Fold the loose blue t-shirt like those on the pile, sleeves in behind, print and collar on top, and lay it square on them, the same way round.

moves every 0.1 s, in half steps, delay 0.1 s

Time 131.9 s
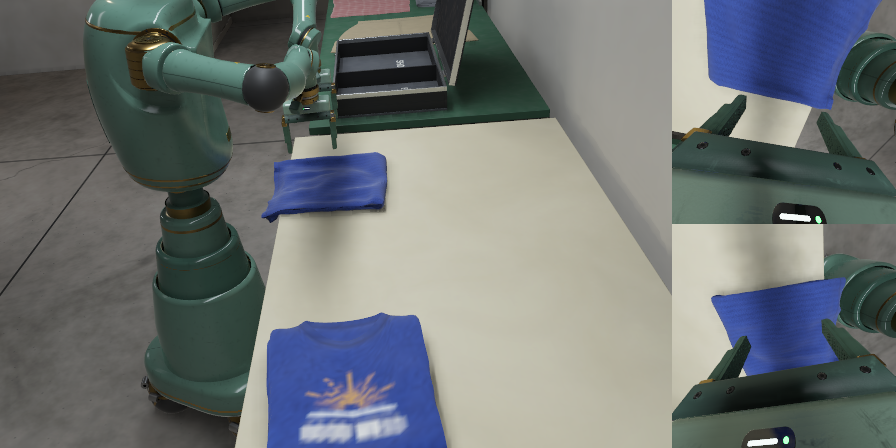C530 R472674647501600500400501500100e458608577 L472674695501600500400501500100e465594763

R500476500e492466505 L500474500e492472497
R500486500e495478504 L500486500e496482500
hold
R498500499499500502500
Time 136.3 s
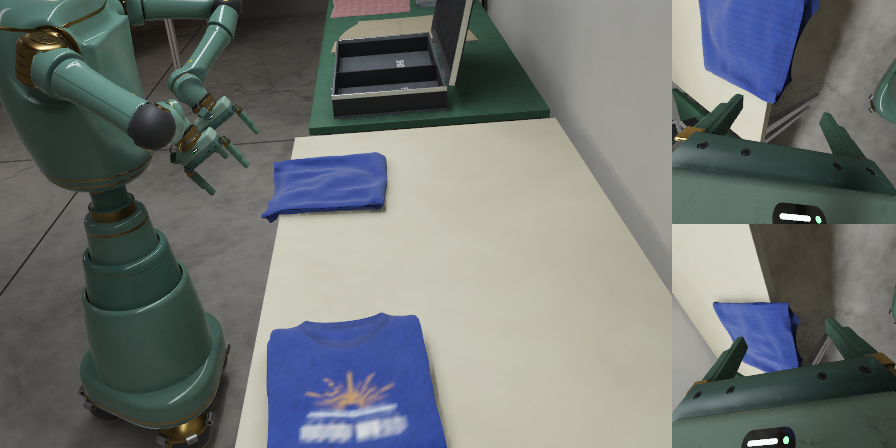C530 R419690642559581499419559502110e399625575 L420689694557582499418557502110e415607751

R503536509499498464500 L504538512499500464500e467596514
R505534508499500464500 L505536510499498464500e461592513
R505534508499500464500 L504534512499498464500e456586512
R503534507500500467500 L504534512499500464500e453578510
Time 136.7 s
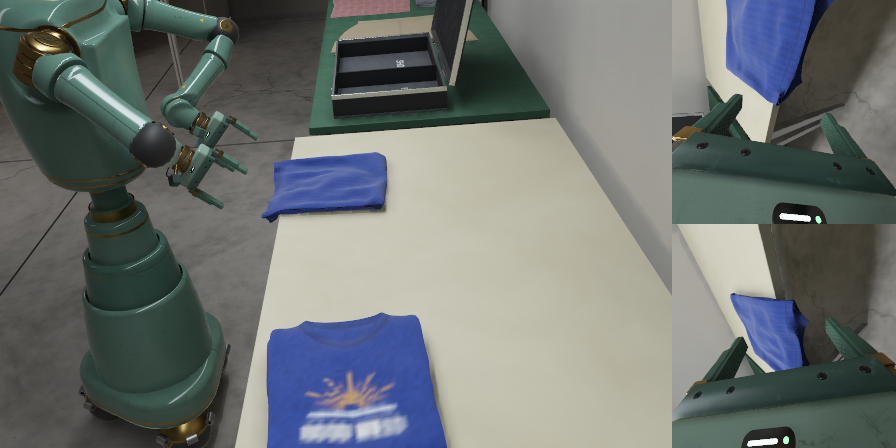C530 R420698644578562498438578501110e395637581 L421698696577564499436577501110e409628753

R504532505499500468500 L505534510501500465500e452570507
R504530505499500468500 L503532509500500467500e453564503
R501528506501498469500 L502530508501500469500e454556501
R501526506500498471500 L502530508500500471500e456550498
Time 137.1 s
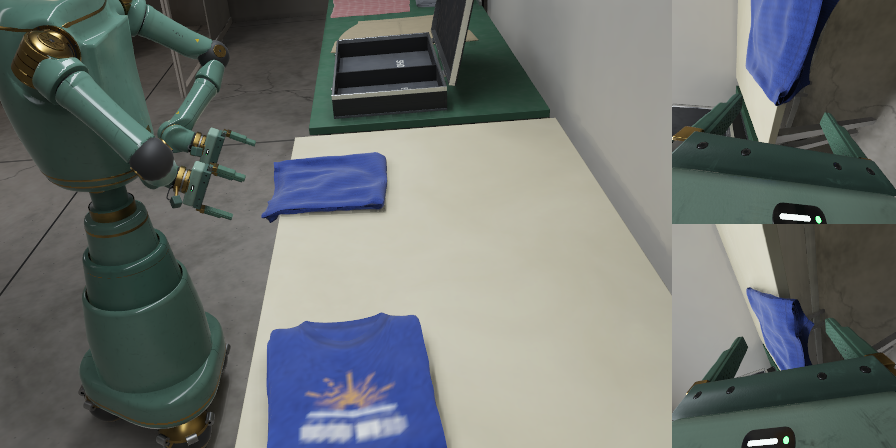C530 R421706645591541498459591501110e390647587 L422705698591542498458591500110e398643755

R501524506499500476500 L503526507500502474500e463542491
R500522504501500477500 L502524504502502475500e464538489
R501518503500500478500 L502522504501500477500e464534489
R501518503500500481500 L500520504500500481500e468528487
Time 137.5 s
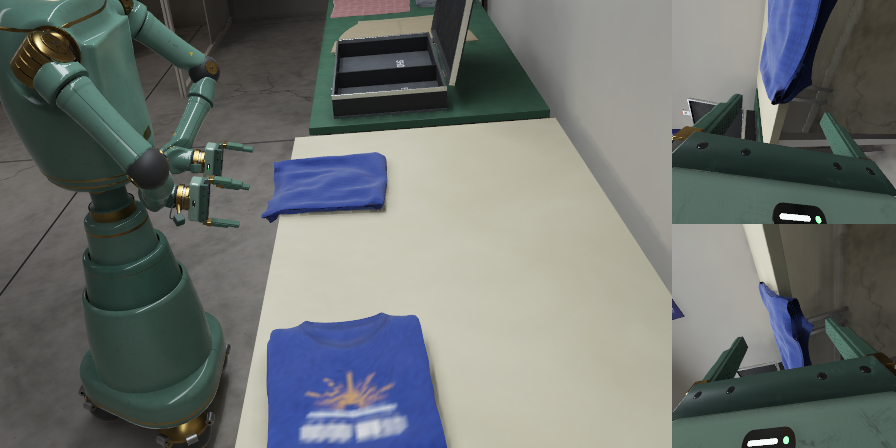C530 R422711647598522498478598501110e385654593 L422711699597522498478597500110e390653753

R501516503500500486500 L501518503500500486500e476522485
R500512500499500487500 L501514503500500488500e484518485
R500508500 L501508503500500493500
L500502500
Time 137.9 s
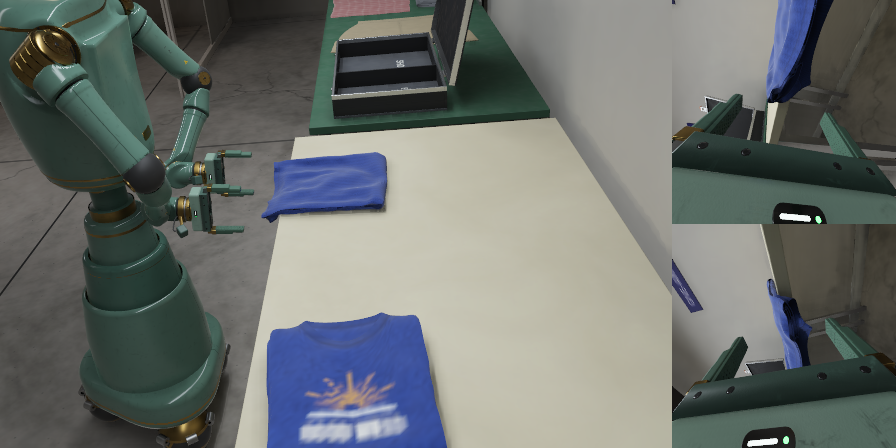C530 R422715647600509498491600500110e381659598 L423715700599510498490600500110e384658750

hold
hold
R507498500 L507500500
R517500499 L516500501
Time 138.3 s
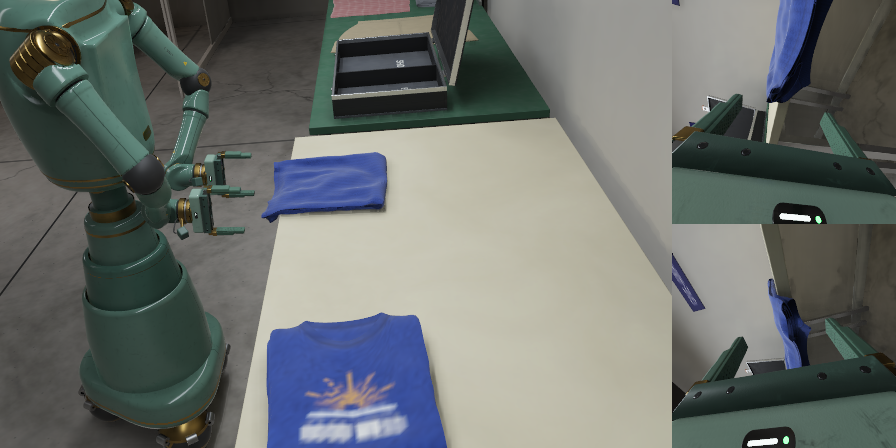C530 R422715647600509498491600500110e381659599 L423715700600509498491600500110e384659750

R524500499 L524500499501500498500
R527500498 L527500498
R532500499499500497500 L532500499
R536500499 L535500501
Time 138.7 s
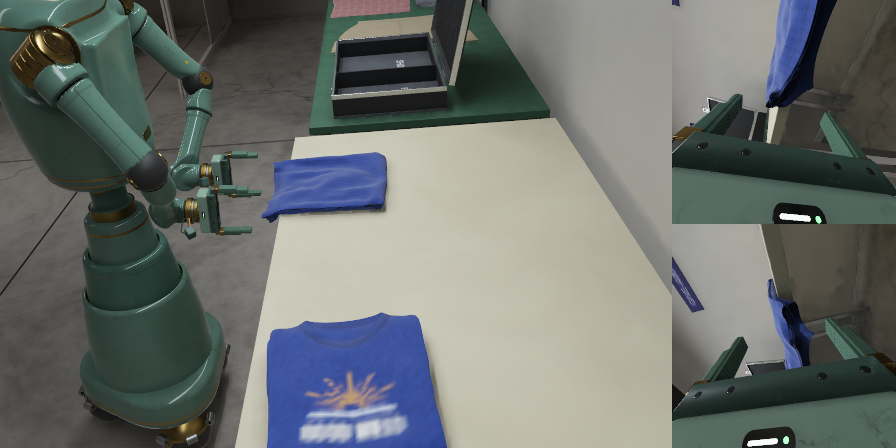C530 R428715647600508498492600500110e383658599 L428715700600508498492600500110e386658748

R539500499 L538500501e509494497
R539502499e509492504 L539500499
R536502499e509494504 L539500499500500500500
R536500499 L537498498
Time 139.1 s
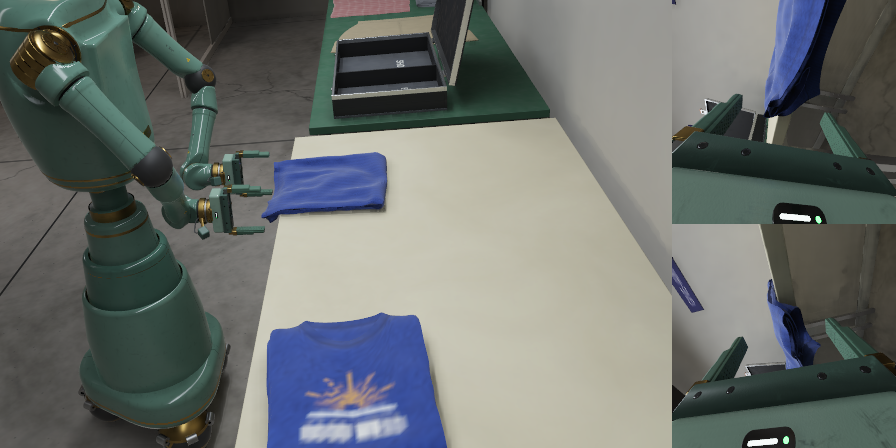C530 R436716646600507498493600500110e385656601 L437715700600508498492600500110e388656747

R534500498 L533500500
R530500498e501498503 L531500501e498500499
R524500499e497500501 L523500501501500498500e496502500
R517500499e502500504 L516498501
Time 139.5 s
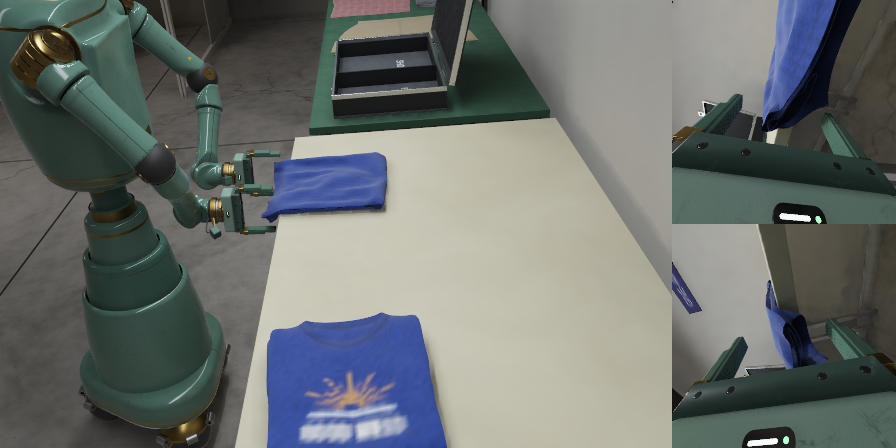C530 R443716646600507498493600500110e387655602 L444716699600508498492600500110e390655746

R509500501 L510498499
hold
R500498500501500498500
R498498499501500498485 L498500499498500499485
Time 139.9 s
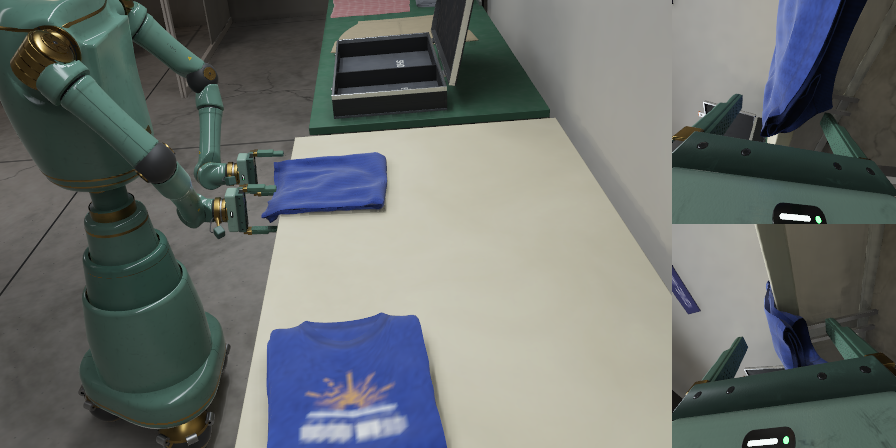C530 R445716646600507498493600500110e387655603 L446715699600507498493600501110e390654745

R500500500 L500500500
hold
hold
R498498499500500500485 L500498500500500500485
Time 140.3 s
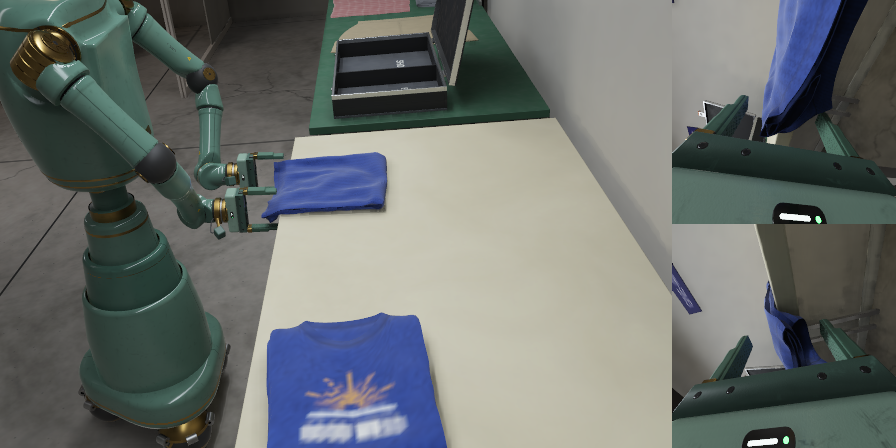C530 R445716646600507498493600501095e387655603 L446716699600506498494600500095e390655745

hold
hold
R500500500498500499485 L500500500500500500485
hold
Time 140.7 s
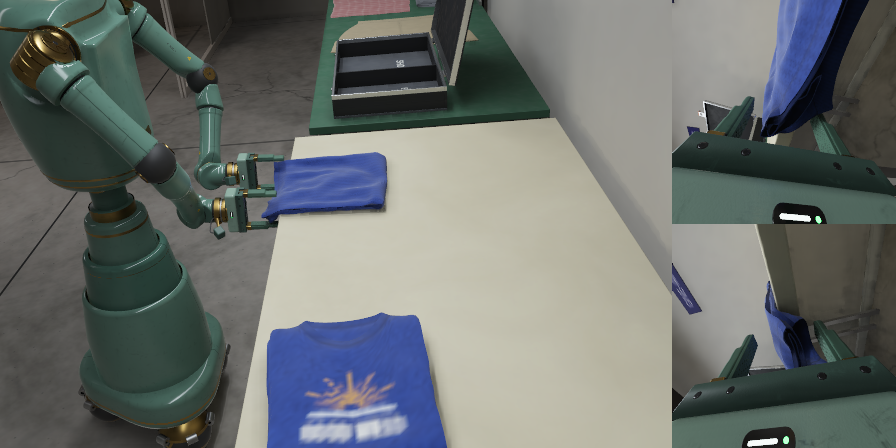C530 R445716646600507498493600500066e387655603 L446715699600506498494600500066e390655745

R499498502 L498498499
R500498500500500500485 L498498499500500500485
R500498500
R500498500500500500486 L499498502500500500486
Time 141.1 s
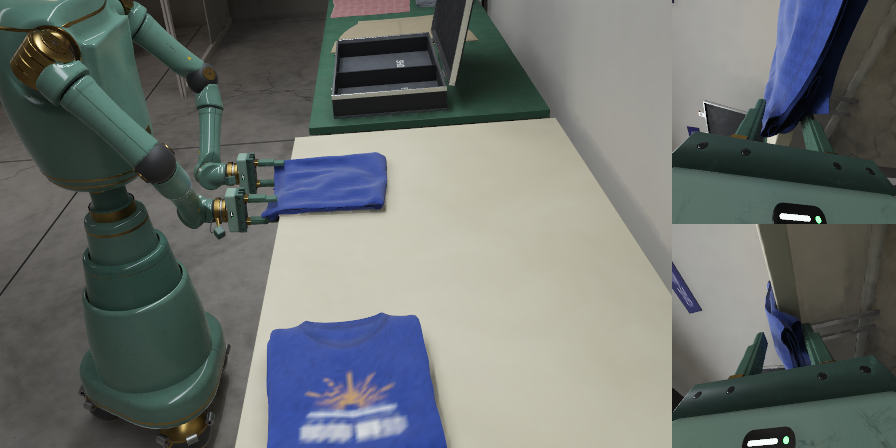C530 R445716646600507498493600500050e387655603 L446715699600507498493600500050e390655745

hold
L500498500
hold
R500498500500500500490 L500498500500500500490
R500498500500500500490 L500498500500500500490
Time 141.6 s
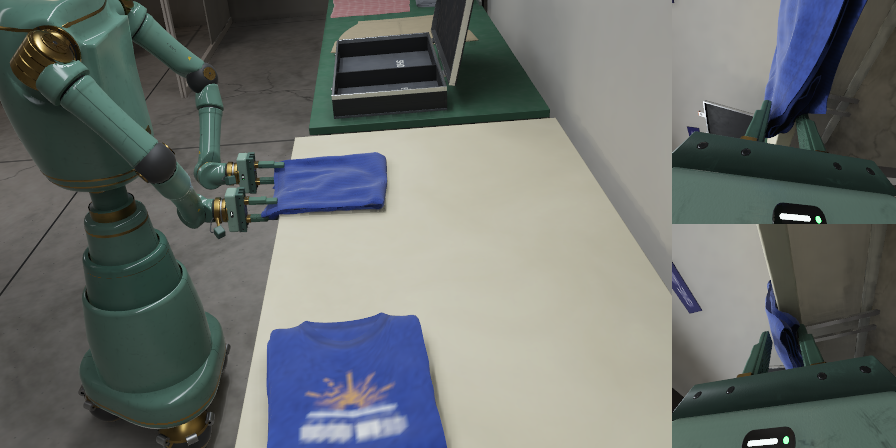C530 R445716646600507498493600500036e387655603 L446715699600507498493600500036e390654745

R498498499500500500497 L500498500500500500497
hold
hold
hold
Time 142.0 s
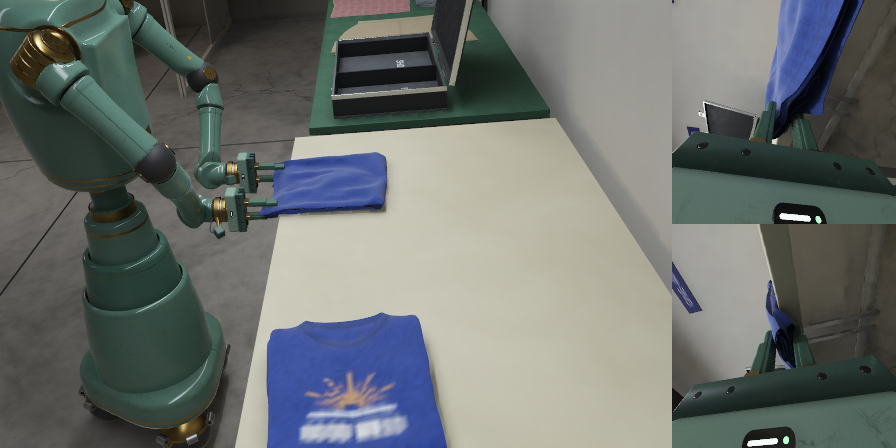C530 R445716646600507498493600500023e387655602 L446715699600507498493600500023e390654745

R500500500500500500490 L499500502500500500490
hold
R500498500
R500498500500500500493 L498500499500500500494
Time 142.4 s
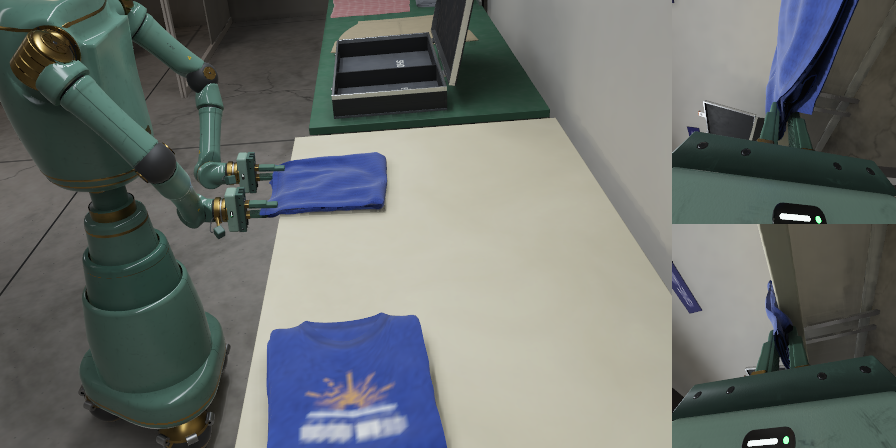C530 R445716646600507498493600500013e387655603 L446715700600507498493600500013e390654746

R500498500500500500493 L500498500500500500494
L500500500
hold
hold
hold
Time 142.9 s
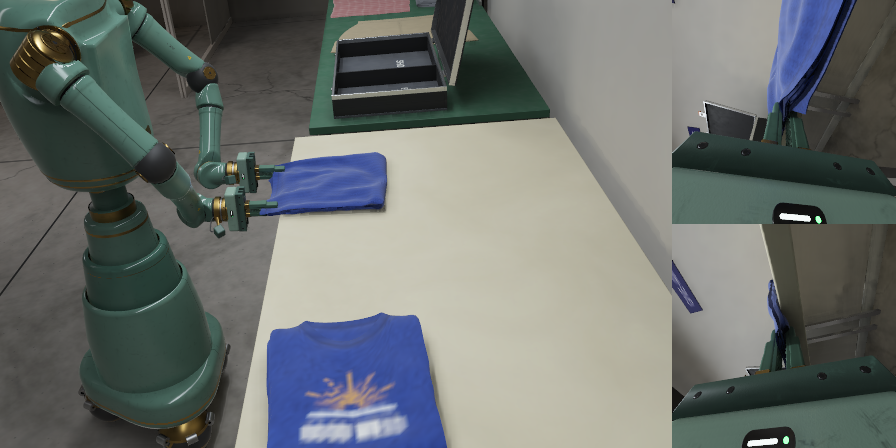C530 R445715646600506498494600500007e387655602 L446715700600506498494600500007e390654746

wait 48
R500492500500500504500 L500492500501500503500
R500482500500500507500 L500484500500500507500
R500478500500500507500 L500480500499500509500
R500478500500500507500 L500478500500500507500
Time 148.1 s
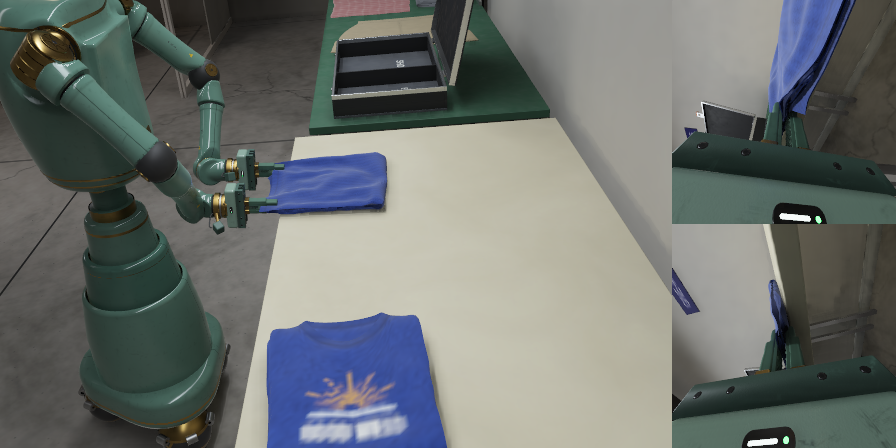C530 R445713646599510498490600500007e389653600 L446713700599510498490599500007e392653748

R500478500502500508500 L502476501502500508500
R500476500501500510500 L501474498501500510500
R501472498499500509500e519474481 L500474500499500509500
R500474500501500510500 L500472500499500509500
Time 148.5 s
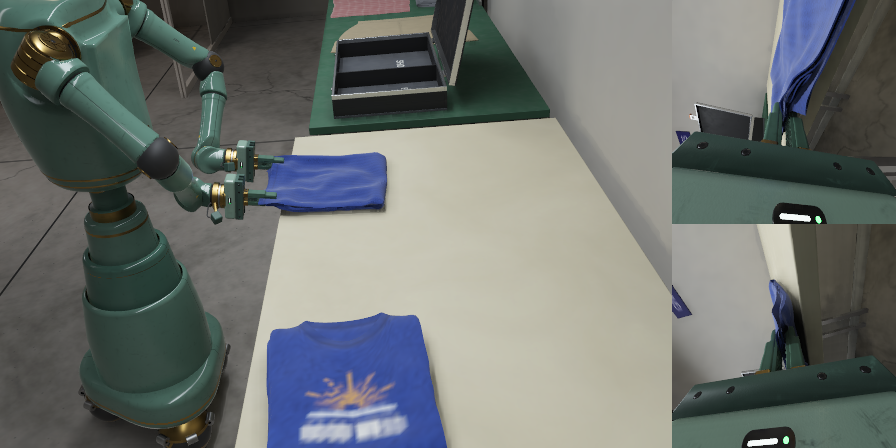C530 R445708646599517498483599500007e391649595 L446708699598517498483599500007e395648752

R502472501500500512500 L502472501500500512500
R503470499500500512500 L503470499501500513500e521470516
R501470498500500512500 L503470499501500513500e521468516
R503468499500500514500 L503468499500500514500e517468518
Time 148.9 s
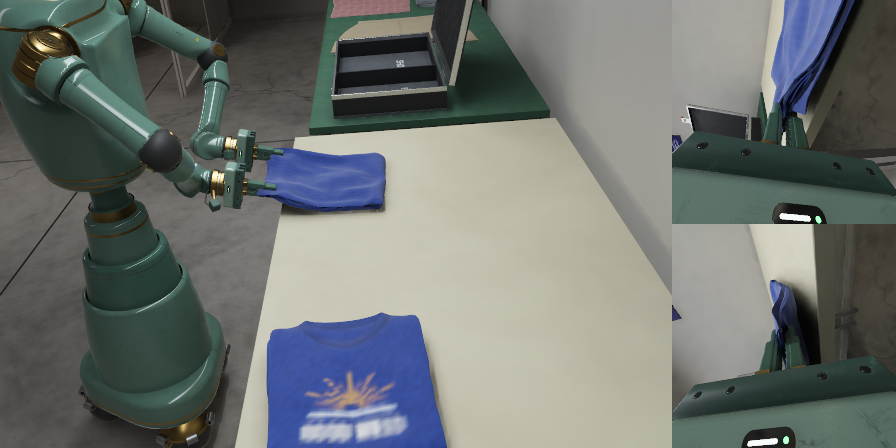C530 R446702646597526498474597500007e395643591 L446702699597526498474597501007e398643757

R504466500500500514500 L504466500500500514500e514466519
R507466500499500516500 L504466500500500514500e515464517
R508466498501502517500 L509464501501498517500
R508466498503502518500 L510464499500498519500
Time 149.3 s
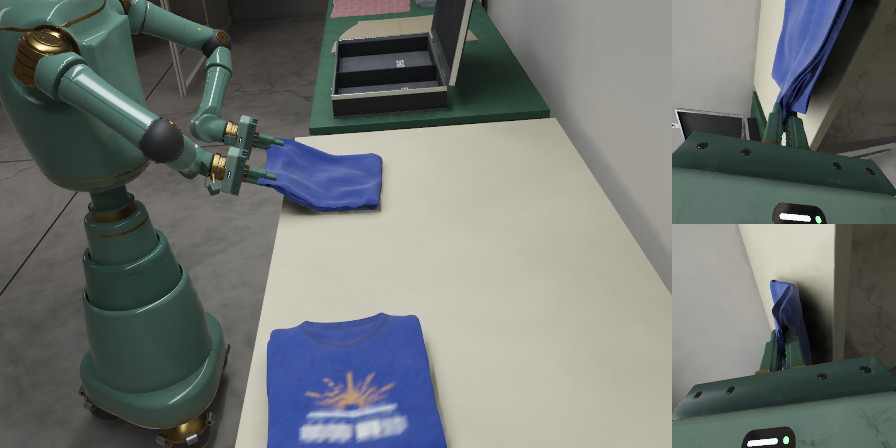C530 R447694646593537498463593500007e399636587 L447694700593537498463593501007e402635761

R510464499500500519500 L510464499500500519500
R510462499499500521500 L512462500500500519500
R510462499499500521500e519452486 L512462500501500520500
R512460500500500522500e519448489 L512460500500500522500e517448511
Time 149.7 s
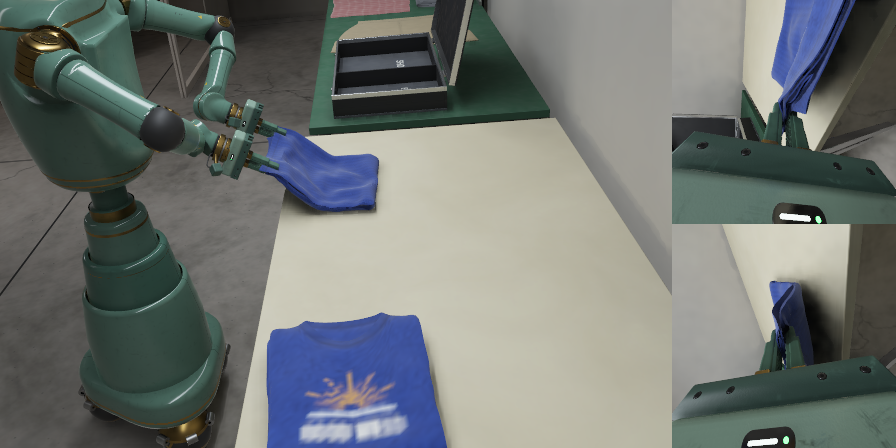C530 R449687646586550498450586501007e401628583 L450687700587550498450587501007e405627764

R513460499500500522500e515448488 L512458500499500523500
R511458498500502522500 L512458500500500522500
R510456499499502523500 L510458499502500523500
R509458501501500524500 L510456499501500524500
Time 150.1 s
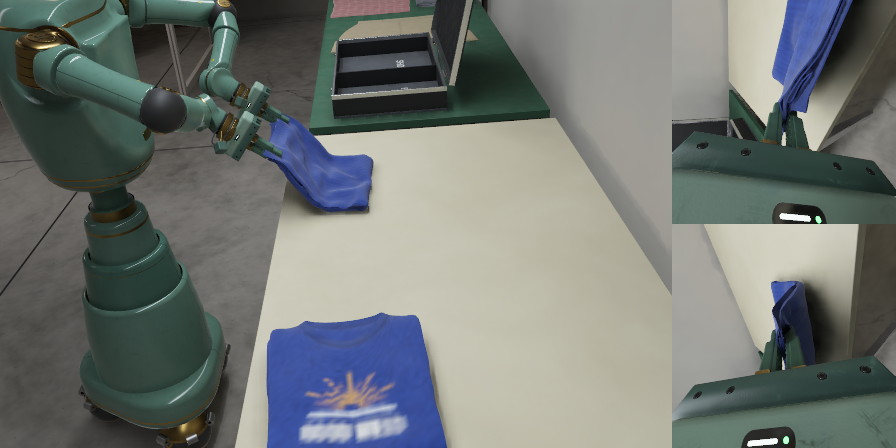C530 R451679646578562498438578501007e405617580 L452679700578562498438578501007e408615767

R510456499501500524500 L507454500501500524500
R508454498499500523500 L506454499499498523500
R506452499499500523500 L504452500501498524500
R506450499500500526500 L504450500500498526500
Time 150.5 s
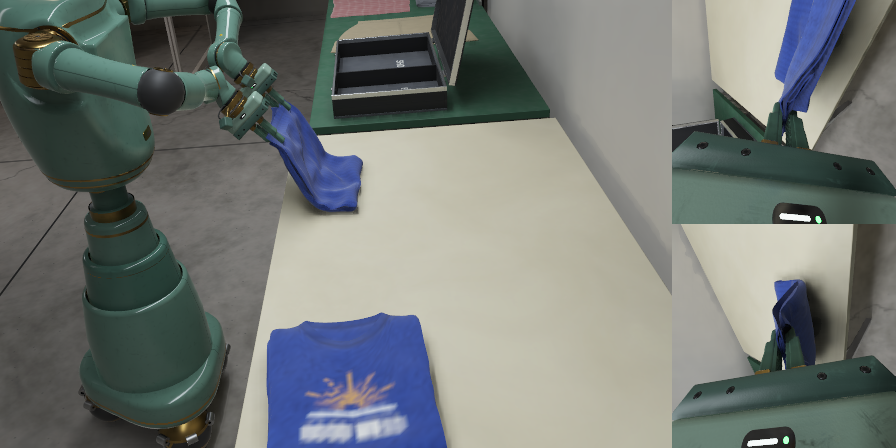C530 R453668646564577499423564501007e407607579 L454668699564577499423564501007e409605769

R507448500500498529500e504442500 L503448499499498528500
R508446498500498529500 L503446499500498529500
R507444500500498529500 L502444501500496529500
R506446499499496528500 L500444500500496529500
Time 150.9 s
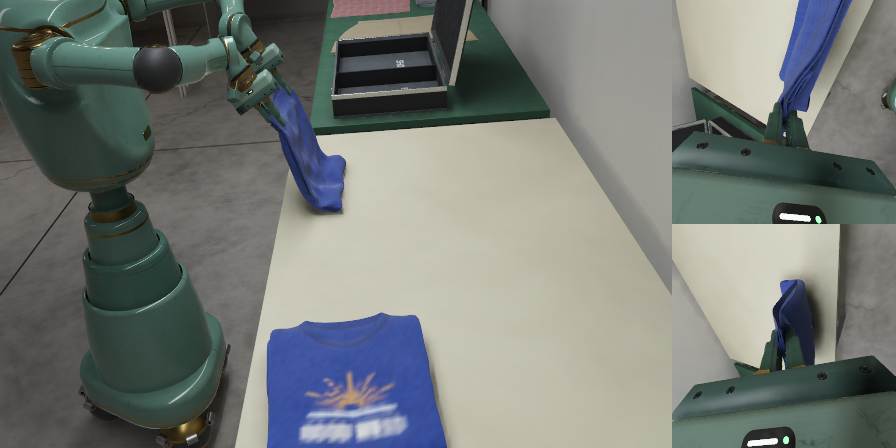C530 R455657646547588500412547500007e407595578 L455657699547588500412547500007e410594768

R507448500499496528500 L497448501500494526500
R507450500500496526500 L496450500501494524500
R507452500499494523500 L496454500499494523500
R506456499499494521500 L494456498499494521500
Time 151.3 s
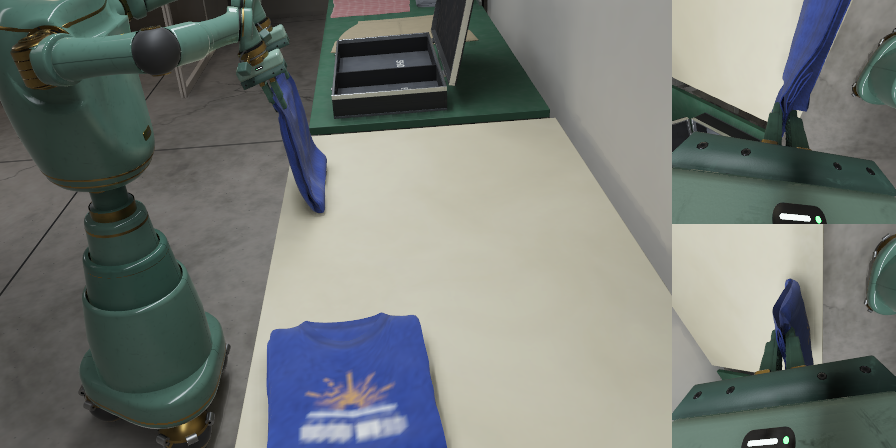C530 R457645646529596501404529496007e408587581 L455645699529596501404529496007e411585766

R506462499499492516500 L489462498499492516500
R505464496499490513500 L486464496499490513500
R505468492499486513500 L479468489499486513500
R506468487497482512500 L471468482499480513500
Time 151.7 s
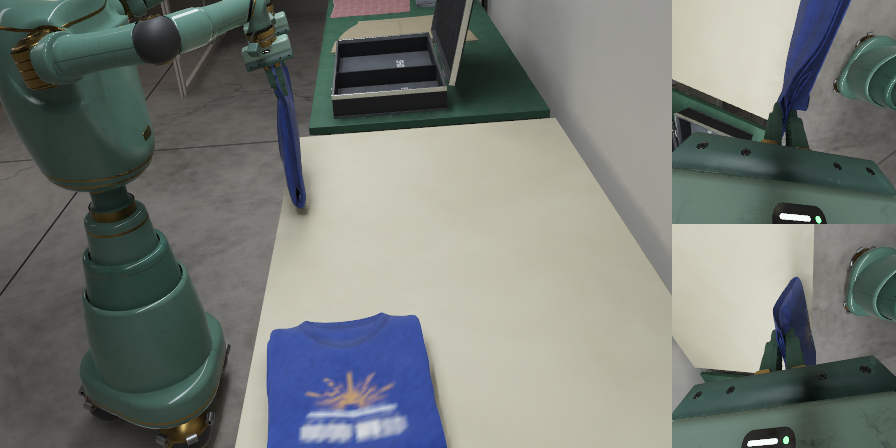C530 R458638646518598502402519491007e409583584 L453638699519598501402519491007e411579763

R505470482497478512500 L465468473499476513500
R504470479497474512500 L457470467497474512500
R504472476495472511500 L453472462498472511500
R504474476496470509500 L451474459496470509500
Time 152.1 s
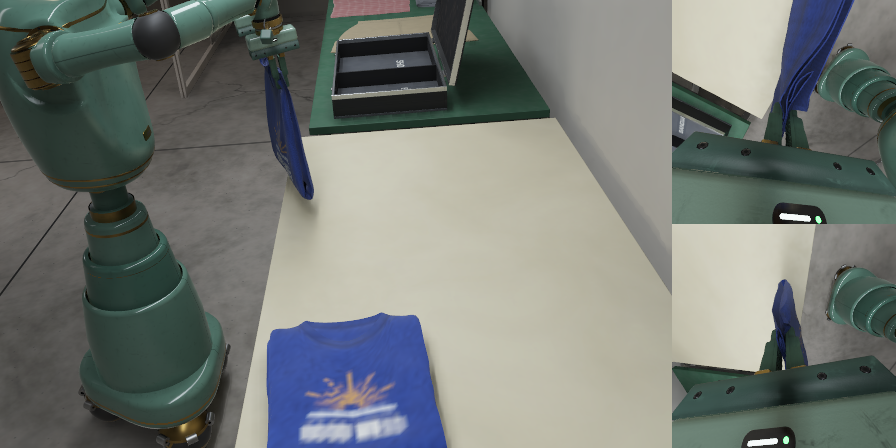C530 R460631642508600502405508471007e409581585 L444631692508600502405508471007e410572758

R504476476496468509500 L449476453495468508500
R502478475496468507500 L449478450496468507500
R500480478497470505500 L450482451497470505500
R500484478497470505500 L451484450497470505500
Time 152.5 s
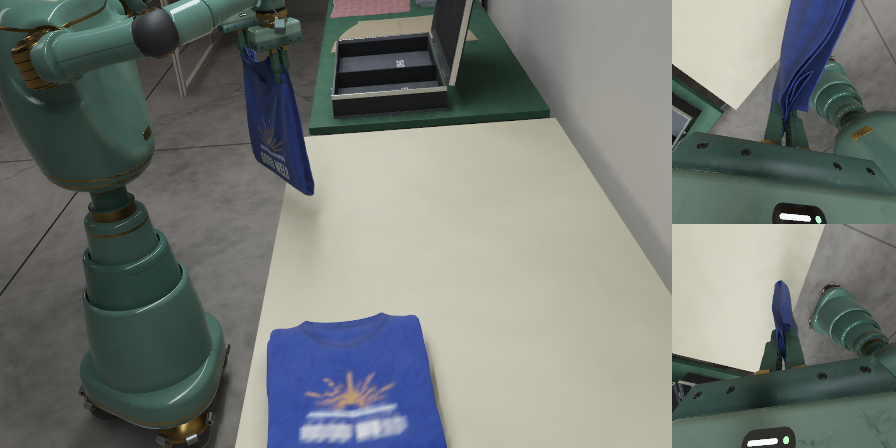C530 R461626636502600501414502450007e409580586 L434626682503600501414503449007e409564751

R497488482496472502500 L455488452498472503500
R498490484497474501500 L461490453498476503500e490470460
R497492486500476500500 L464492456499476502500
R495494485500478500500 L464492456499476502500
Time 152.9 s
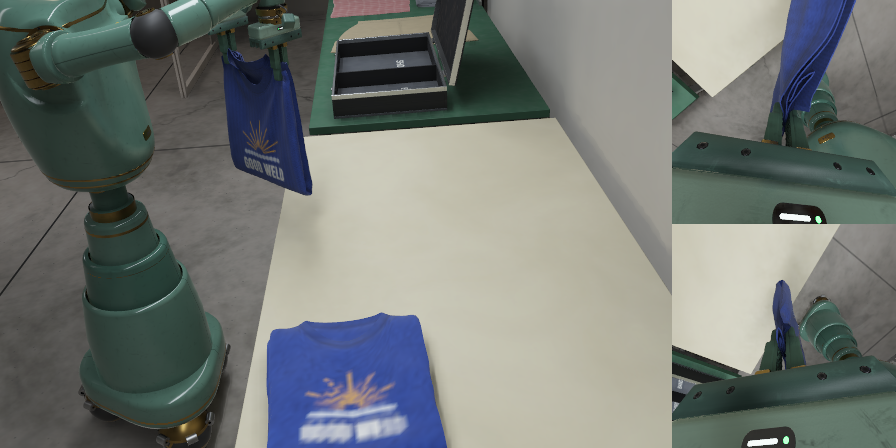C530 R461624633500600500424500434007e408580584 L426624673500600500424501435007e408558743

R494496487500478500500 L464494456500478500500
R494496487499478502500 L468494458498480499500
R494494487499478502500 L468496458497480501500
R493494488500478500500 L469496456499480502500
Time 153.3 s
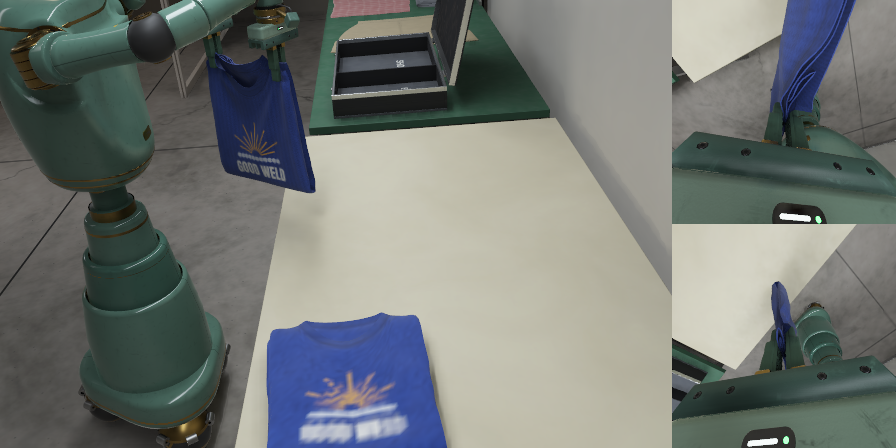C530 R460623629500600500438500421007e407581582 L418623662500600500438500421007e405553733

R491496487500480500500 L470496457500480500500
R491496487500482500500 L472494458498480499500
R490496489500482500500 L474496459498482499500
R489496491500482500500 L476496460499482502500e492500464
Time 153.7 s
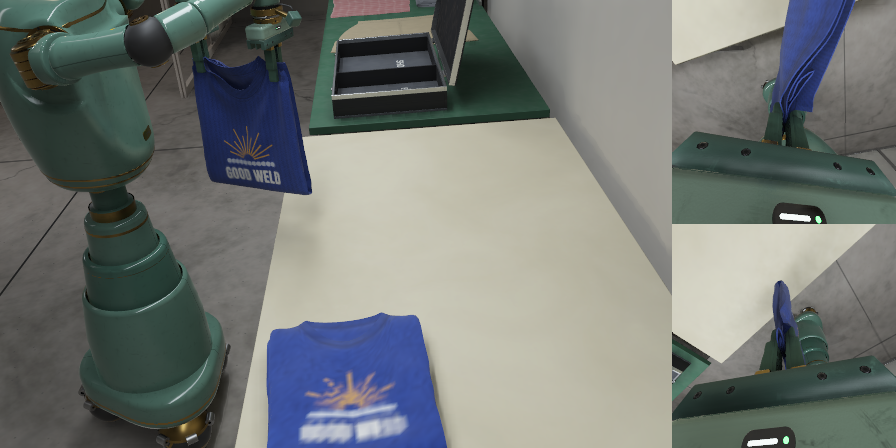C530 R458622627500600500450500413007e406582579 L412622653501600500451500413007e402550724

R490496489500482500500 L477496462499482502500e500510467
R490498489499484502500 L477498462500484500500e502514471
R489498491499484502500 L478498464500486500500e502516471
R489498491500484500500 L479498465498486499500e502518471
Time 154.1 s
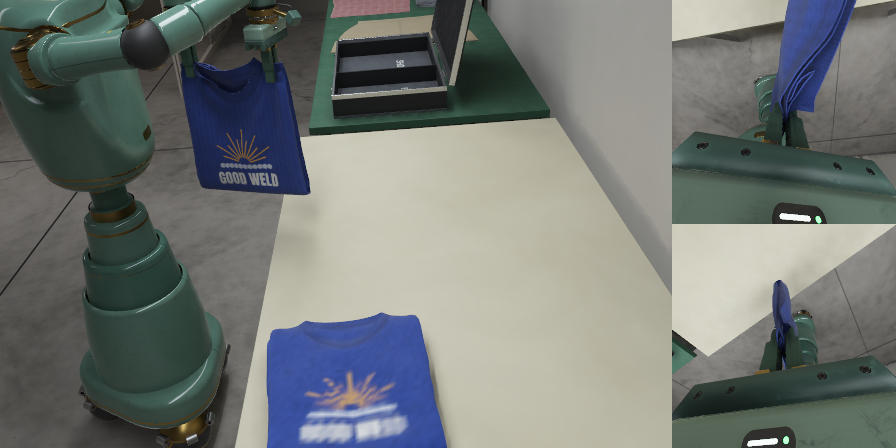C530 R456622624500600500462500408007e405583577 L407622645500600500462500407007e401551716

R489496491500486500500 L481498466498486499500e503518473
R489496491500486500500 L483498468500486500500e502518475
R491498492500486500500 L483498470500488500500e503520473
R491498492500488500500 L485498471500488500500e502520475
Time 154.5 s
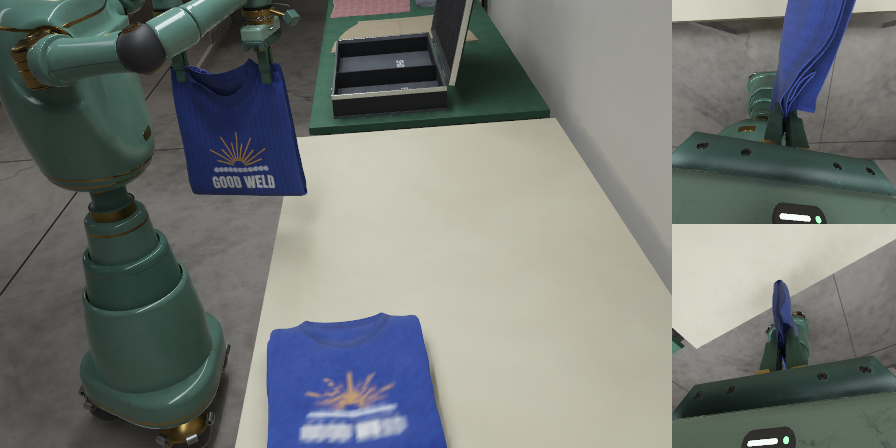C530 R454621622500600500472500404007e404584574 L403621637500600500472500404007e402555710

R490498494500490500500 L486498474498488499500e499514476
R490498494500490500500 L486500474498490499500e496512476
R492498495500490500500 L486500477500490500500e495510478
R492500495499492502500 L489500481499492502500e496508481
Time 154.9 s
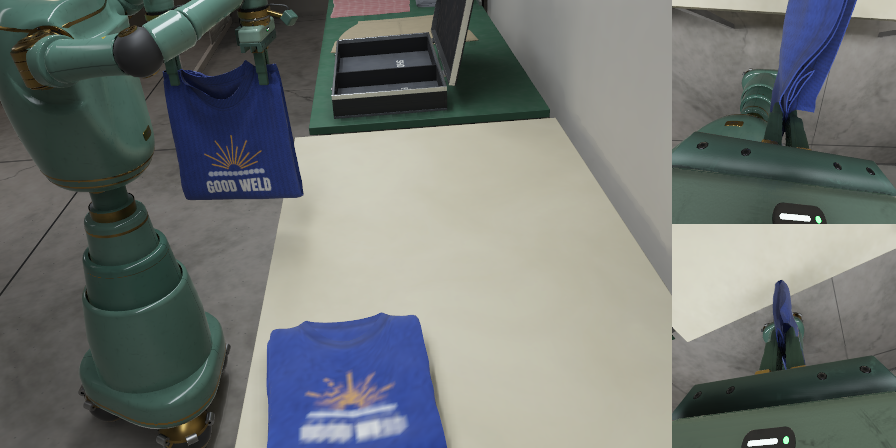C530 R452621621500600500480500402007e403585572 L400621631501600500480500402007e401558704

L493498488e499506487
R497498501500498500500 L496498495500498500500e500506496
hold
hold
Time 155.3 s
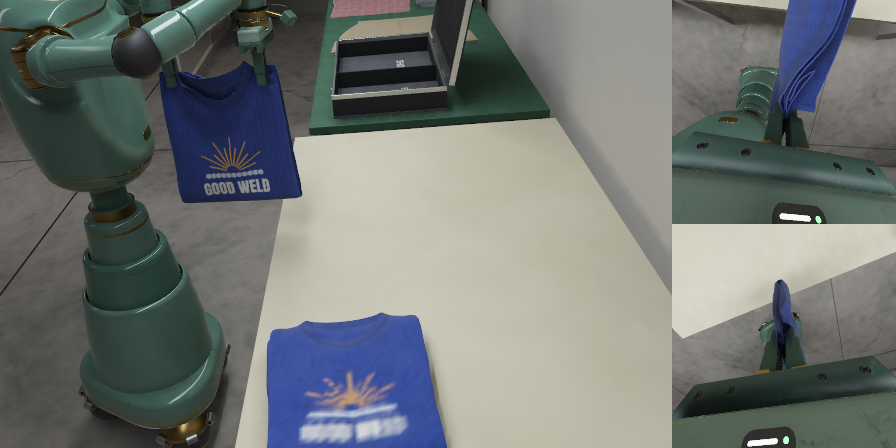C530 R452621620500600500483500401007e402585571 L399621629500600500483500401007e401560702

hold
hold
hold
hold
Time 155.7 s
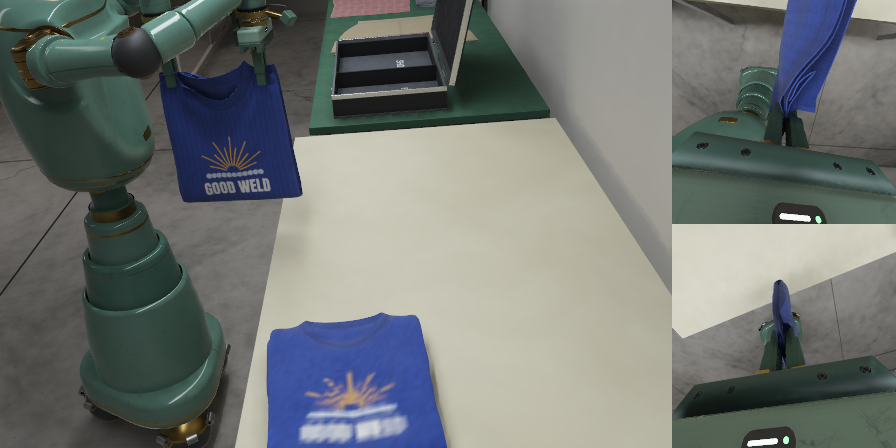C530 R452621620500600500483500401007e402585571 L399621629500600500483500401007e401560701

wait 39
B500498500
B501495501
B502491501
B503487501
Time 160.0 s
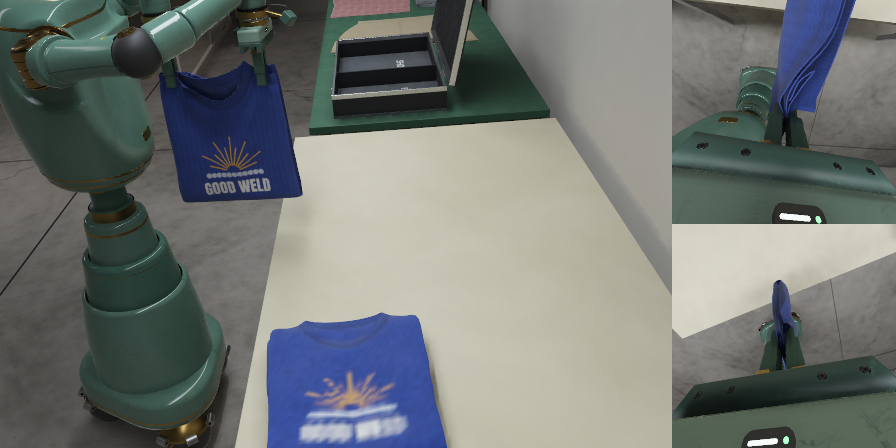C530 R452621619500600500483500401007e402585570 L399621628500600500483500401007e401560701

B504483502
B505479503
B505475503
B506471503
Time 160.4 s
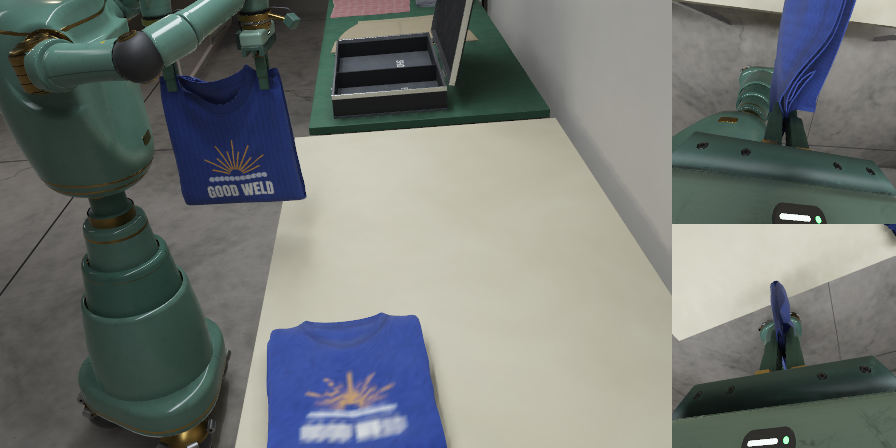C530 R454621613500600500484500401007e405585563 L401621622500600500484500401007e403560694

B507468504
B508464504
R501500498 L500500500 B509461504
B509458505
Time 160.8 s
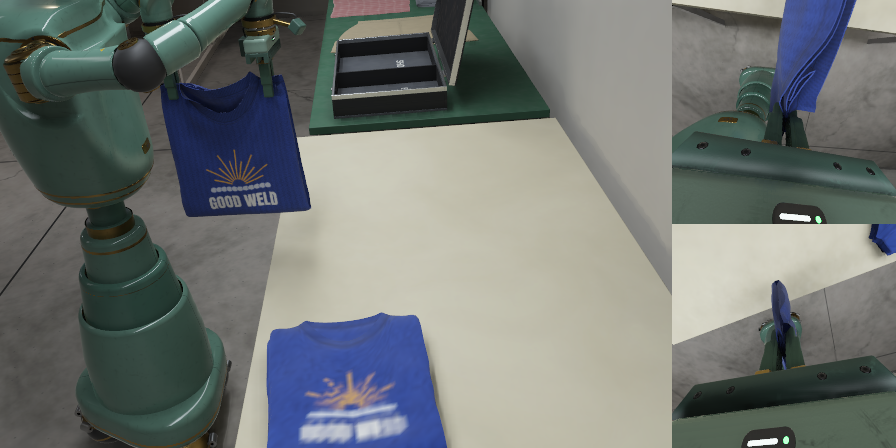C530 R458621598500600500485500401007e408585550 L405621606500600500485500401007e405560681

B510455506
B511452506
B511449506
B511447506
